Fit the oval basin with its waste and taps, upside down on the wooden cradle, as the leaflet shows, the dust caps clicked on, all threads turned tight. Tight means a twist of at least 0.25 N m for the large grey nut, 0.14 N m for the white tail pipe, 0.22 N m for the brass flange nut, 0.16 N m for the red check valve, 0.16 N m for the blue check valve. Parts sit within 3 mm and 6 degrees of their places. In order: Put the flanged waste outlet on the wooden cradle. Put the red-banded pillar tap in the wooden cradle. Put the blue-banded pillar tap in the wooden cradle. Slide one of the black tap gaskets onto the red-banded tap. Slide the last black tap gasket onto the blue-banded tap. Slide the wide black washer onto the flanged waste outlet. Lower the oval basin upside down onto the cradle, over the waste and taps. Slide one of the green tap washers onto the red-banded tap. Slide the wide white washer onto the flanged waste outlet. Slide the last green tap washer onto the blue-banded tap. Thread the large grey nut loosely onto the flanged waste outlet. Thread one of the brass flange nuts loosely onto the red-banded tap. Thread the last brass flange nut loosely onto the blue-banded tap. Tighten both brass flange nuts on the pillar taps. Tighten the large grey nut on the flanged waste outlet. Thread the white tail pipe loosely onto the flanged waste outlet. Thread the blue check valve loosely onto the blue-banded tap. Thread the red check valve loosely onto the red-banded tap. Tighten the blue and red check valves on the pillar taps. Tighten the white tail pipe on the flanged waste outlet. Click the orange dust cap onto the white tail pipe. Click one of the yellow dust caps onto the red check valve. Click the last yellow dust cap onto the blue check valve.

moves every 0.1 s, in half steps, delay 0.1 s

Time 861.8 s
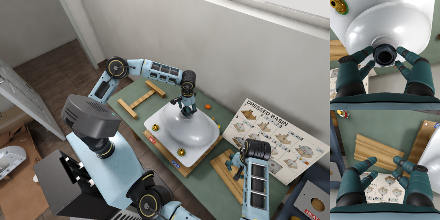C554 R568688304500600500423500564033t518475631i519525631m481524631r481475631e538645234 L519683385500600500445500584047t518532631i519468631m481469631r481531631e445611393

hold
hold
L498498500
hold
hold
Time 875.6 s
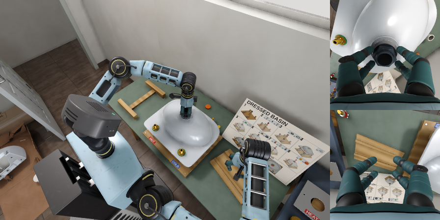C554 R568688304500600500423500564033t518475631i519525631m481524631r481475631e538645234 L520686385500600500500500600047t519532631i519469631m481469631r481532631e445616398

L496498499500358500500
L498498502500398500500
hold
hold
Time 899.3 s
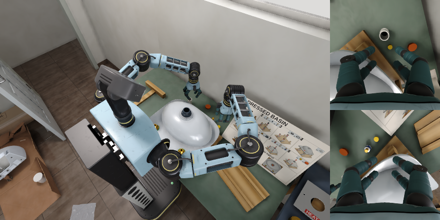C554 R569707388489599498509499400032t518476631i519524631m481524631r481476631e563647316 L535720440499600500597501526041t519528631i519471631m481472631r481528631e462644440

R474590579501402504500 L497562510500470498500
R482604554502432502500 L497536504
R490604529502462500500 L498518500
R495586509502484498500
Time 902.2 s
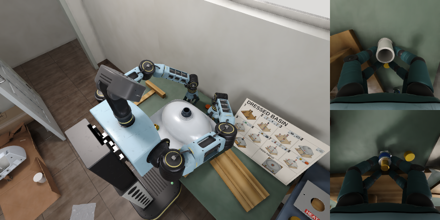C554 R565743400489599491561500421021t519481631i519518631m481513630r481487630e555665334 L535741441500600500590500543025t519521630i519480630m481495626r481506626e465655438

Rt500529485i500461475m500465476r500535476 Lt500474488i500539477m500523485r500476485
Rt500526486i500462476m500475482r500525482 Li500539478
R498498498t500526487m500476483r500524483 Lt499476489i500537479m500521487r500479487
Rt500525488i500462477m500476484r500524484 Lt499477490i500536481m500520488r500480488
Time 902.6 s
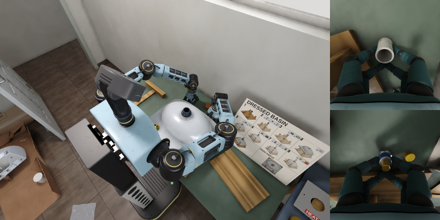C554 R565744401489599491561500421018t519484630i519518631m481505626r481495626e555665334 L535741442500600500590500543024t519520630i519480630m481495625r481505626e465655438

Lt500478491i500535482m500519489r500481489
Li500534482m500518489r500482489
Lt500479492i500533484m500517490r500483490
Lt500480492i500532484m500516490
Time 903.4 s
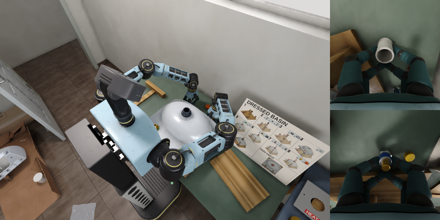C554 R565744401489599491561500421018t519484630i519518631m481506627r481496626e555665334 L535737442500600500590500543025t519520630i519480630m481495626r481506626e464652439

Ri501464479m500478486r500522486 L497378481500486500500e485428506
L493360465500474500500e488416500
L492354446500458502500
Rt499523489i501465479r500521486 L489356429500444502500
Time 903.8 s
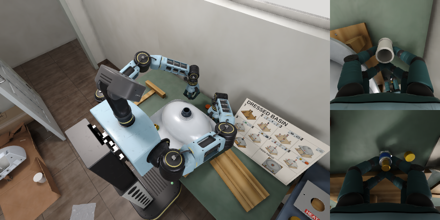C554 R565744401489599491561500421018t519484630i519518631m481506627r481496626e555665334 L535715437501600500584499555025t519520630i519479630m481495626r481506627e460638440

L486360417500432502500t500482494i500529487m500513493r500486493
Rt500522490i501465480m500479487 L486364409498426502500
L487370401498420502500
L486378393498414502500i500528487m500512493r500487493
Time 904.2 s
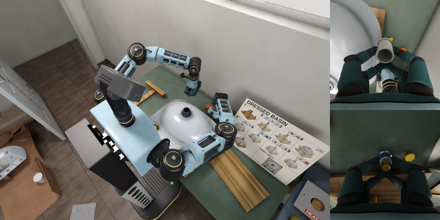C554 R565744400489599491561500421018t519484630i519518631m481506627r481496626e555665334 L533692423501600501555499584025t519520630i519480630m481495626r481506627e458624436

L483386384498406502500t500483494i500527488m500511494r500488493
L482392378498402502500t500484495i500526489r500489494e502426436
Ri501465480r500520487 L482410378498402502500t500485495m500510495r500490495
Ri501465480 L483436384498408502500i500525490m500509495
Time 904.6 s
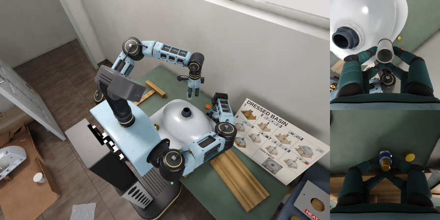C554 R565744400489599491561500421018t519484630i519518631m481506627r481496626e555665334 L531674404501600501504499600025t519521630i519480630m481495626r481506627e457612427

Ri501465480 L487466403498422502500i500524490r500491495
Ri501465480 L489490427498440500500
Ri501465479 L493502452498460500500t500485495
Ri502465480 L494504473498478500500
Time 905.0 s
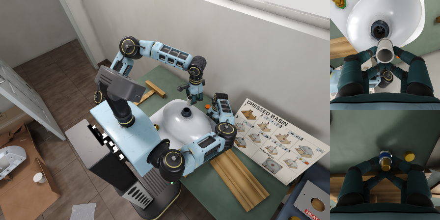C554 R565744400489599491561500421018t519484630i519518631m481506627r481496626e555665334 L529671390500600500466500594025t519521630i519479630m481495626r481506627e458606419

Ri502465480 L496502487
Ri502465479 L497502493500496500500
Ri502465479 L497500495500498500500
Ri502465479 L496500497
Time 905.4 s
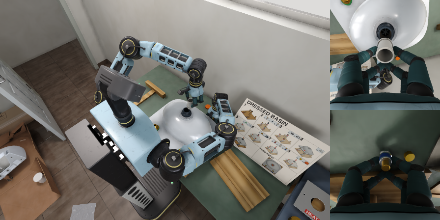C554 R565744400489599491561500421018t519484630i519518631m481506627r481496626e555665334 L529671389500600500462500592025t519521630i519479630m481495626r481506627e459606418

Ri502465479
Ri502465479
Ri502465479
Ri502465479
Ri502465479
Ri502465479
Ri502465479 L496500499500498500500
Ri502465479 L488500498500486500500
Ri502465479 L478502499500472500500
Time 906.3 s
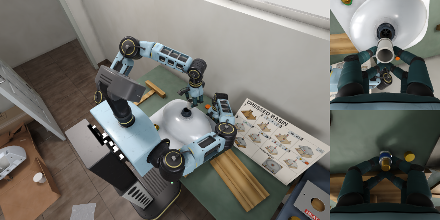C554 R565744400489599491561500421018t519484630i519518631m481506627r481496626e555665334 L529671388500600500461500592025t519521630i519479630m481495626r481506627e458606418

Ri502465479 L468504499498460500500
Ri502465479 L466506499498458500500
Ri502465479 L474508498498470500500
Rt499522491i502465479 L486512498500484500500
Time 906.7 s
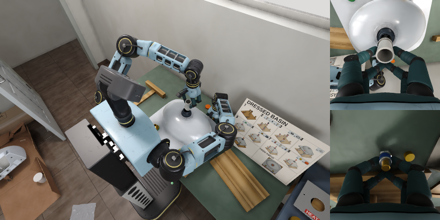C554 R565744400489599491561500421018t519484630i519518631m481506627r481496626e555665334 L524672388501600499442501582025t519521630i519479630m481495626r481506627e454603419

Ri502465479 L494516499
Ri503465479 L496516499
Ri503466479m500480487 L498512500
Rt500521491i503466480m500481488r500519488
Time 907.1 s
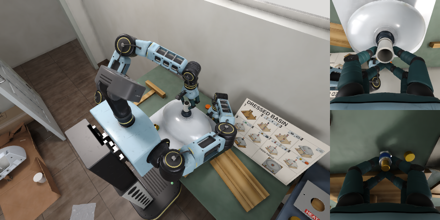C554 R565744400489599491561500421018t518484631i519518631m481506627r481496626e555665334 L523675388500600500439501579025t519520630i519479630m481495626r481506627e454603419

Rt501520491i503467481r500518489
Ri503468482m500482489
Ri503468482r500517489
Rt500520492i503468483r500517490
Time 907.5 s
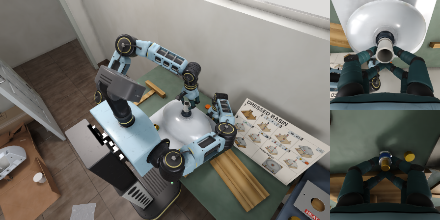C554 R565744400489599492561500421018t519483631i519518631m481506627r481496626e555665334 L523675388500600499439501579025t519520630i519479630m481495626r481506627e455603419

Ri503469483 L498502498500508500500
Ri503469483 L499502496500522500500
Ri503469483m500483490 L501502492500554500500
Rt500519492i503469483r500516490 L502502484500590500500
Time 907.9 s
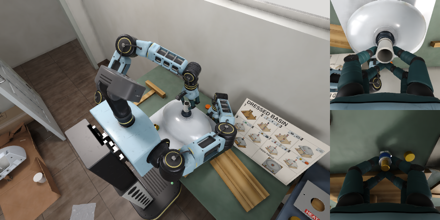C554 R565744400489599491561500421018t519483631i519518631m481506627r481495627e555665334 L524675388500600499444501583025t519520630i519479630m481495626r481506627e455604420

Ri503470483 L503502480500620500500
Ri503470484m500484491r500516491 L500502476500638500500
Ri503470484 L494502475500644500500
Ri503470484 L489502476500644498500
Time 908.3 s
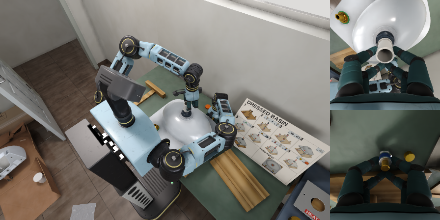C554 R565744400489599492561500421018t519483631i519518631m481506627r481495627e555665334 L524675385499600499508501600025t519520630i519479630m481495626r481506627e459610423

Ri503470484 L485502478498644500500
Ri503470484 L481502481498644500500e509528520
Ri503470484 L478502485500646500500
Ri503470484 L476502488500646500500
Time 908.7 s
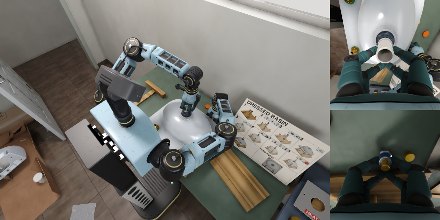C554 R565744400489599492561500421018t519483631i519518631m481506627r481495627e555665334 L523675381499600500579501562025t519521630i519480630m481495626r481506627e460614426

Ri503470484 L473502492500646500500
Ri503470484 L472502498498644500500
Rt500518493i503470484 L473502504498644500500
Ri503470484r500515491 L474502508500644500500
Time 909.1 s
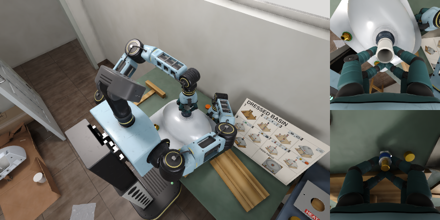C554 R565744400489599492561500421018t519483631i519518631m481506627r481495627e555665334 L519675380500600500599501484025t519521630i519480630m481495626r481506627e461619430

Ri503470484 L476502512500646500500
Ri503471484 L479502515500646500500e494532527
Ri503471484 L483502520500646502500e494530525
Ri503471484 L489502521500644502500
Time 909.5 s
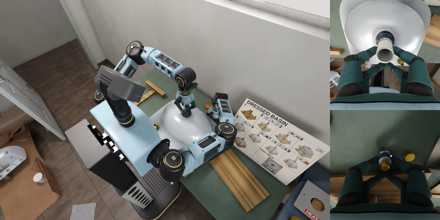C554 R565744400489599492561500421018t519483631i519518630m481506627r481495627e555665334 L515676383500600501554500416025t519520630i519479630m481495626r481506627e459624435

Ri503471484m500485491 L493502521500644502500
Ri504471484 L499502522500644500500
Ri504471484 L503502523500646500500
Ri504471484 L507502521500646500500
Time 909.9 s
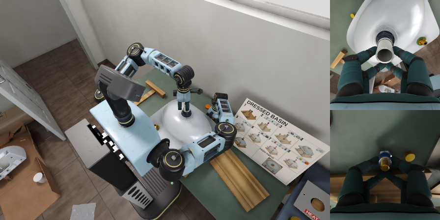C554 R565744401489599491561500421018t519483631i519517630m481506627r481495627e555665334 L515676386500600500475500403025t519520630i519479630m481495626r481506627e459630438

Ri504471484 L511502518502646500500
Ri504471484 L514502514502646500500t499486496m500508496e508524501
Ri504471484 L519502509500644500500e513520496
Ri504471484 L519502505500644500500
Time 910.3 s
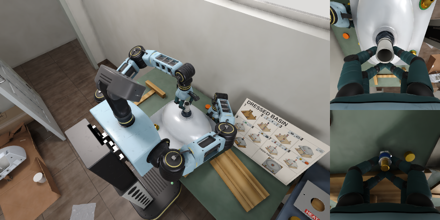C554 R565744400489599492561500421018t519483631i519517630m481506627r481495627e555665334 L517676390501600500412501453025t519520631i519479630m481495626r481506627e460634439

Ri504471484 L516500502500620500500
Ri504471484 L508496499502578500500t500487496i500523491m500507496r500492496
Ri504471484 L502494498
Ri504471484 Li500522491m500507497r500493497
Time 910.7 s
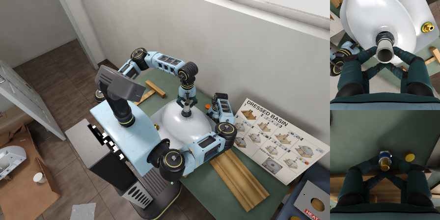C554 R565744400489599492561500421018t519483631i519517630m481506627r481495627e555665334 L520676390500600500401500513025t518520631i519479631m481495627r481506627e462636438

Ri504471484 Lt500488496m500506497r500494497
Ri504471484
Ri504471484
Ri504471484
R498494500i504471484 Lt500491497i500517494m500505498r500495498
R498472500i504471484 Lt500497499i500506498m500502499r500498499
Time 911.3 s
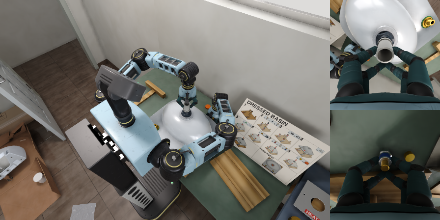C554 R565744400489599492561500421018t519483631i519517630m481506627r481495627e555665334 L520675390500600500401500516025t518521631i519479631m481494627r481506627e462636438

R496444499i504471484 Lt500501500i500499500m500499500r500501500
R496406497i504471484 Lt500503500i500497500m500497500r500503500
R496376497i504471484 Lt500505500i500495500m500495500r500505500
R498352498i504471484e514426488 Lt500509500i500491500m500484503r500516502
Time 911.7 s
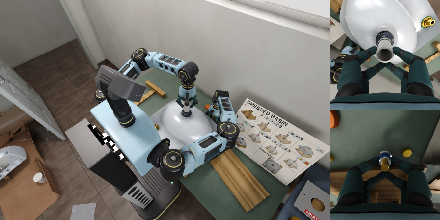C554 R565734401489599492561500421018t519483631i519517630m481506627r481495627e557659331 L520675390500600500401500516031t518523631i519476631m481492627r481509627e462636438

R498338500t499519492i504471484 Lt500505500i500493500m500483503r500517503
R498332500i504471484 Lt500502500i500498500m500485503r500514503
R496334499i504471484 L498496500m500491502r500508502
R496352497i504471484 L498474500m500495501r500505501
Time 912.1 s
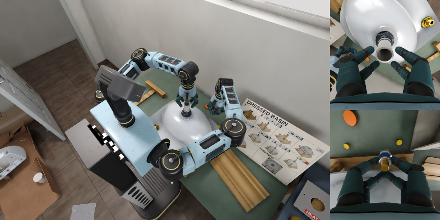C554 R565707401489599492561500421018t518483631i519517630m481506627r481495627e558646329 L520675390500600500401500516043t518529631i519470631m481476630r481525630e462636438

R496376497i504471484 L495450503500496500500t500496500i500505500m500500501r500500501
R496420497i504471484m500484491 L481430521500480500500t500494499i500509498m500509498r500490498e473450504
R496458497i504471484 L462426547500460500500t500497500i500503500m500502500r500498500e443430516
Ri504471484 L437454579500430500500t500493498i500512497m500512497r500488497e407440540
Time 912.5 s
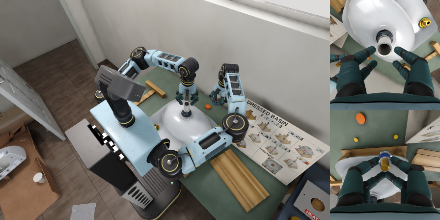C554 R565689400489599492561500421018t517483631i519517630m481506627r481495627e557639330 L519667392500600500401500510033t518525630i519476630m481477630r481523630e459629438

Ri504471484 L419490607500408500500t500501501i500499501m500497501r500503501e386472557
Ri504471484 L407522621498394500500e373502566
Ri504471484 L402538627500388500500
Ri504471484 L402546627500386502500
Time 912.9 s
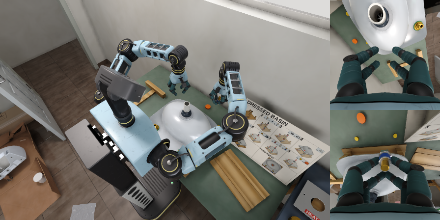C554 R565688400489599492561500421018t517483631i519517630m481506627r481495627e557639330 L506665409501600500408501460031t518524631i519477631m481477631r481523631e438627448

Ri504471484 L402548627500386502500
Ri504471484 L402548627500386502500i500499500
Ri504471484 L402548627500386502500
Ri504471484 L400550626500386502500e378540502
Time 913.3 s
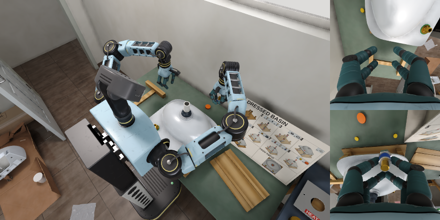C554 R565688400489599491561500421018t517483631i519517630m481506627r481495627e557639330 L491673431501600500452500412033t518525631i519475631m481475631r481524631e416634454

Ri504471484 L402550627500386502500
Ri504471484 L402548627502386502500
Rt501519492i504471484 L404546623502388502500
Ri503471484 L412544612501398504500
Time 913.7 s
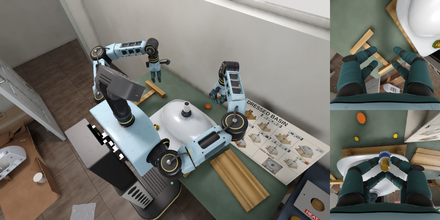C554 R565688401489599491561500421018t517483631i519517630m481506627r481495627e557639330 L475681452501600499516499401034t518525631i519475631m481475631r481524631e397641453

Ri503471484 L424538598502412502500
Ri503471484 L440530574502432502500
Ri503471484 L458520552502452502500
Ri503471484 L475512529502472502500
